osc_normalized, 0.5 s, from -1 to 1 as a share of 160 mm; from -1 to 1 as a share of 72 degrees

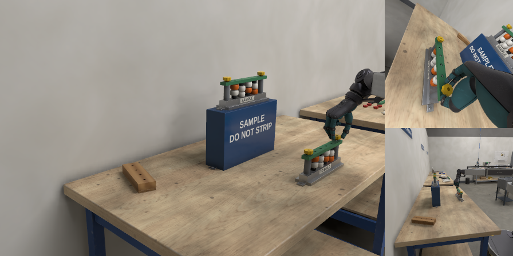R 704 -293 121, 1 -2 -100, 38 92 -1, 29, tips 15 26 122, 23 71 123, 6 70 123, -8 31 78, -18 32 70. Base. Camera -78 921 526, 79 -55 -27, -58 -82 0

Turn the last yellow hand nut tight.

[0.000, 0.001, 0.002, 0.002, 0.002, -0.022, 0.82, 0.013, 0.098, -0.042, -0.005, -0.044, -0.011, -0.007, -0.061, -0.023, 0.001, -0.002, -0.018, 0.005, -0.007, -0.024, 0.000, 0.000, 0.000]
